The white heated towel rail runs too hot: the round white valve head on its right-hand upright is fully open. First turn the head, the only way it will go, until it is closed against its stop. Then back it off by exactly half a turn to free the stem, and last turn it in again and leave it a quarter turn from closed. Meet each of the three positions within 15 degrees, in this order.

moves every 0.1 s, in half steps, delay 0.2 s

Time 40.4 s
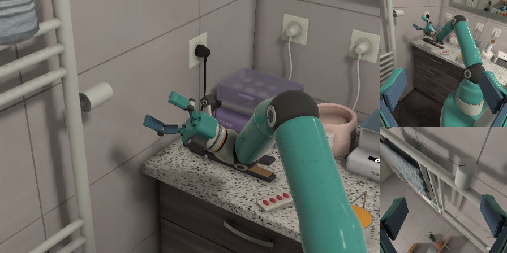C530 R483655539418444491446573541095e548636497 L496622359519511597597484483096e555600298

hold
hold
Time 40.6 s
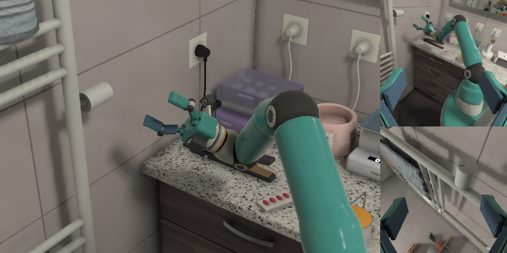C530 R483655539418444491446573541095e548636497 L496622359519511597597484483096e555600298

hold
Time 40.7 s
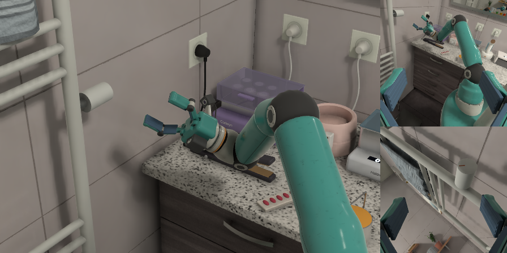C530 R483655539418444491446573541095e548636497 L496622359519511597597484483096e555600298

hold
hold
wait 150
done
